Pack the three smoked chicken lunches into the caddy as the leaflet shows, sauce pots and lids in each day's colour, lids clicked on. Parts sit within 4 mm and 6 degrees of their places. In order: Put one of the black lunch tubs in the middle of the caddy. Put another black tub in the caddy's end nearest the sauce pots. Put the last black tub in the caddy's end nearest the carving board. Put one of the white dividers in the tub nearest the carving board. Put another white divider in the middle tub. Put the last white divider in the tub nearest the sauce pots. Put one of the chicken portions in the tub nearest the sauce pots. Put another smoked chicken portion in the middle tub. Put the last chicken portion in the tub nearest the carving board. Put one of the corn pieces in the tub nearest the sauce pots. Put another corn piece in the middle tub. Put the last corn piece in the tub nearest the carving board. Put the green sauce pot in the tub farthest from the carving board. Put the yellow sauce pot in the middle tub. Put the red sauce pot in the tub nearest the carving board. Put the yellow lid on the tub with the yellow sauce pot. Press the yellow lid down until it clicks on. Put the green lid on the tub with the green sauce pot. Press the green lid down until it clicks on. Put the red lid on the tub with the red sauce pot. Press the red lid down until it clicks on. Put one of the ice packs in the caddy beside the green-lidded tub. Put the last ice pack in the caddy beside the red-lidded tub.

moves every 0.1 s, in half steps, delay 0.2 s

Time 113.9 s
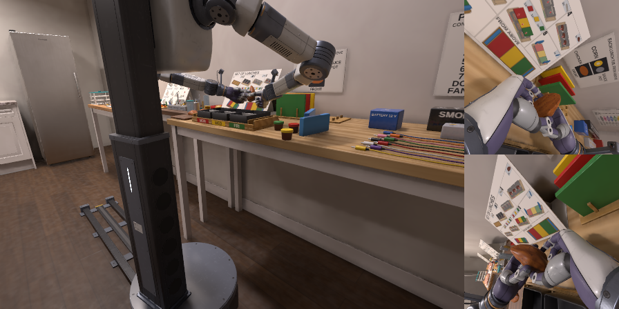C517 R529521583422505563559540570029t515516625i515576626m506543574r490540566l478539560e574485461 L527516587585506448455458421027t515483625i515426625m506455562r490457556l478458551e398479582

Rt501507499i501491499m500500499r500500499l500500499
Rt501513497i502483497m501500497r500500497l501500497
Rt501518496i502479495
Rt501518497m500500497r500500497l501501497
Rt501518497m500500497r500500497l501500497
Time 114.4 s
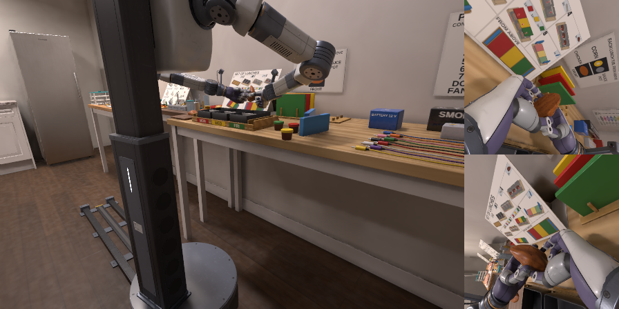C517 R529521583422505563559540570025t515519624i515574625m506543572r490540564l479539558e574485461 L527516587586506448455458421027t515483625i515426625m506455562r490457556l478458551e398479582

Rm500500497r500500497
Rm500500497r500500497l500500498
Rm500500497r500500497l500500498 Lt501485497i502514497
Lt500495499i500505499
Rm500500497r500501498l500501498 Lt500501500i500499500
Lt500503500i500497500
